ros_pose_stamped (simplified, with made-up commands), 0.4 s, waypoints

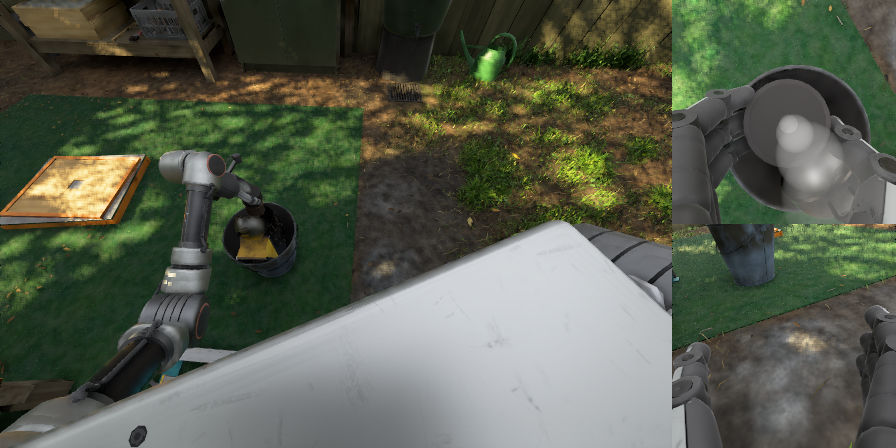R 192 -469 191, 75 63 -22, 64 -77 -3, 126, tips 0 -75 145, 23 74 147, 0 74 147, -23 74 147. L 666 67 397, 21 -42 -88, -89 -45 0, 60, tips 0 41 145, 23 -32 147, 0 -36 147, -23 -32 146. Camera 113 -25 996, 48 -19 -85, -37 -93 0
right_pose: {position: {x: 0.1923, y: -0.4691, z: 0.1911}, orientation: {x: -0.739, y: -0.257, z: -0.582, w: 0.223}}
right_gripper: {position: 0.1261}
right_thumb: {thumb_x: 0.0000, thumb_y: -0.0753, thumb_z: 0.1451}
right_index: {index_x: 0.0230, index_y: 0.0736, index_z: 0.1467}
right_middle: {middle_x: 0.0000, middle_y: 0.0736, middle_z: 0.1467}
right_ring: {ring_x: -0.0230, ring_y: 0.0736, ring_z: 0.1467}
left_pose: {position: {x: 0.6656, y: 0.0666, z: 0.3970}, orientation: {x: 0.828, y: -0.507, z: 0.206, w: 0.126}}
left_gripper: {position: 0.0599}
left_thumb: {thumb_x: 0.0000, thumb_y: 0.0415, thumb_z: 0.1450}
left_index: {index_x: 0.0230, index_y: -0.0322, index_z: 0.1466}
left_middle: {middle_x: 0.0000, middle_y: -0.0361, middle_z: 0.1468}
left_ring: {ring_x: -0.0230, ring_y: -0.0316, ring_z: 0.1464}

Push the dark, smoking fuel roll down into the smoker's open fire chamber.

left_pose: {position: {x: 0.6663, y: 0.0648, z: 0.3517}, orientation: {x: 0.825, y: -0.510, z: 0.206, w: 0.127}}
left_gripper: {position: 0.0446}
left_thumb: {thumb_x: 0.0000, thumb_y: 0.0333, thumb_z: 0.1438}
left_index: {index_x: 0.0230, index_y: -0.0290, index_z: 0.1462}
left_middle: {middle_x: 0.0000, middle_y: -0.0281, middle_z: 0.1465}
left_ring: {ring_x: -0.0230, ring_y: -0.0284, ring_z: 0.1462}
